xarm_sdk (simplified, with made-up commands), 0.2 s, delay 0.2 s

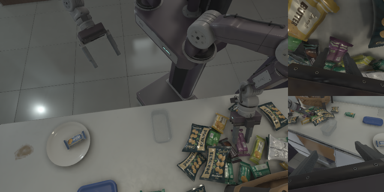R 401 -25 229, 0 81 -58, 98 10 14, 110. L 86 584 25, 32 55 -77, -86 50 0, 45. Camera 521 486 878, -21 -37 -91, -82 57 -4
right.set_servo_cartesian([400.7, -24.7, 229.4, 166.5, -53.2, 106.8])
right.set_gripper_position(850)
left.set_servo_cartesian([85.8, 583.5, 25.1, 180.0, 39.6, -120.3])
left.set_gripper_position(348)

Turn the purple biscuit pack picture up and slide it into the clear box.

right.set_servo_cartesian([400.5, -24.9, 229.4, 166.4, -53.2, 106.9])
left.set_servo_cartesian([73.9, 568.0, 53.6, 180.0, 39.6, -120.3])
left.set_gripper_position(332)
